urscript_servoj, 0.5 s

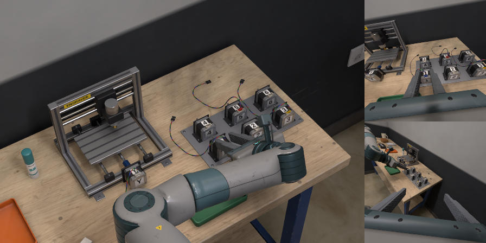R joints 0 60 43 115 -81 85 -30, 506 -501 255, 68 52 -52, 66 -74 12, 128. L joints 78 5 -96 104 -159 96 99, 682 -90 74, 83 0 -56, 0 -100 0, 30. Torso joints 649. Camera -83 489 1236, 57 -34 -75, -53 -85 -2
servoj([0.0048, 1.0400, 0.7470, 2.0075, -1.4078, 1.4813, -0.5184]) # right
rq_move(0) # right
servoj([1.3606, 0.0937, -1.6759, 1.8114, -2.7701, 1.6724, 1.7235]) # left
rq_move(196) # left
set_torso([0.649])

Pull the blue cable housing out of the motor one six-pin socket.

servoj([0.0041, 1.0388, 0.7472, 2.0076, -1.4083, 1.4813, -0.5195]) # right
servoj([1.3779, 0.0927, -1.6981, 1.8051, -2.7548, 1.6562, 1.7437]) # left
rq_move(216) # left
